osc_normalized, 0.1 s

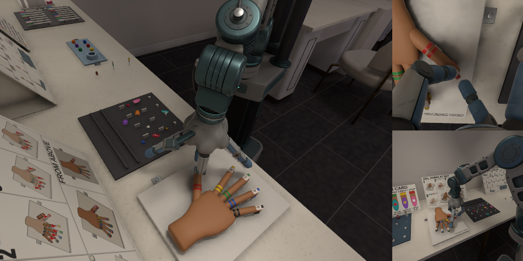R 563 207 60, 3 -4 -100, -81 -59 0, 12, tips 0 -16 157, 124 0 139, 0 15 157, -124 0 138. Base. Camera 860 379 510, -60 -38 -70, -61 79 9

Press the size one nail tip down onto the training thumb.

[-0.004, -0.003, -0.007, 0.006, 0.010, 0.001, 0.85, 0.000, 0.000, 0.000, 0.000, 0.000, 0.000, 0.000, 0.000, 0.000, 0.000, 0.000, 0.000, 0.000, 0.000, 0.000]
